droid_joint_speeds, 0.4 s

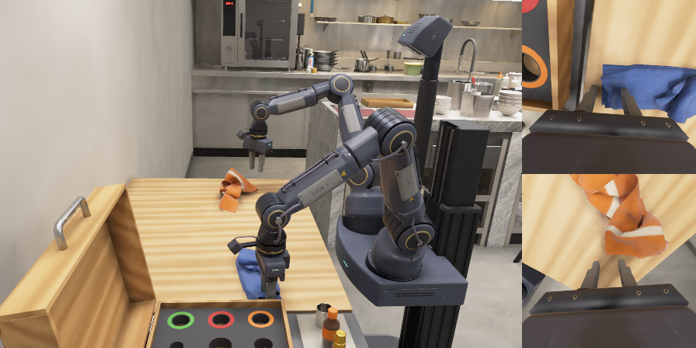R joints 40 17 38 93 -33 74 -39, 442 -350 952, 2 -3 -100, 71 -71 3, 34. L joints 7 24 -11 96 -14 56 -2, 455 349 864, 1 -5 -100, 14 -99 5, 44. Torso joints 425. Base. Camera 556 1242 1485, -8 -94 -33, -100 7 3

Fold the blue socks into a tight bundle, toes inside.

[0.00, 0.00, 0.00, 0.00, 0.00, 0.00, 0.00, 0.69, -0.08, 0.01, 0.00, 0.03, -0.03, -0.01, 0.11, 1.00, 0.000, 0.000, 0.000, 0.000]
